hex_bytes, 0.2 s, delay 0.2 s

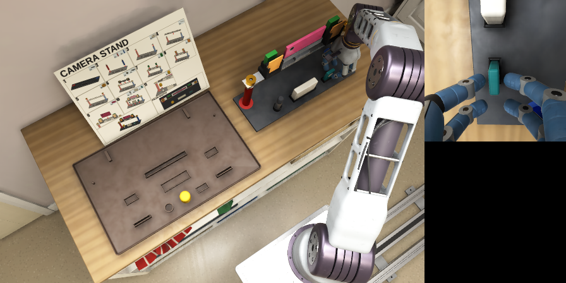R 432 1039 647, 0 100 -3, -55 2 83, 21, tips 18 -19 146, 18 18 146, -18 19 146, -18 -18 146. Camera 1097, 0 94 34, 100 0 0

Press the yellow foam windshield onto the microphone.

88273A7457FB7ED800C13800800800800800800800800800800800800
